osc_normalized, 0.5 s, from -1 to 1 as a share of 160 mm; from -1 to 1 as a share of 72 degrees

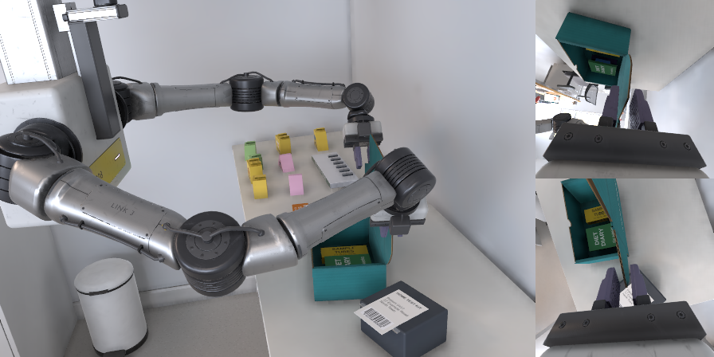R 675 -177 207, 1 58 -82, 100 -4 -2, 20. L 684 164 207, -2 -57 -82, 100 0 -2, 20. Base. Camera 494 -984 657, -5 92 -38, 100 1 -10

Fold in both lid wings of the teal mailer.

[0.003, 0.032, -0.039, 0.000, 0.000, 0.000, 1.00, -0.002, -0.028, -0.037, 0.000, 0.001, -0.003, 1.00, 0.000, 0.000, 0.000]
